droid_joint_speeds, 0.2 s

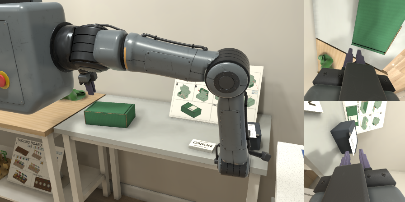R joints 63 83 -142 87 67 -11 0, 414 -623 92, 97 -10 -21, 21 2 98, 30. L joints 85 29 -94 92 -78 -21 69, 564 146 141, 30 4 -95, -94 -13 -31, 14. Torso joints 417. Base. Camera -570 -659 616, 86 36 -37, 37 -93 -3

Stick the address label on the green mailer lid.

[-1.01, -0.59, 0.61, -0.80, 0.72, -0.30, 0.34, 0.68, 0.00, -0.01, 0.00, 0.00, 0.00, 0.00, 0.01, 0.85, 0.000, 0.000, 0.000, 0.00]
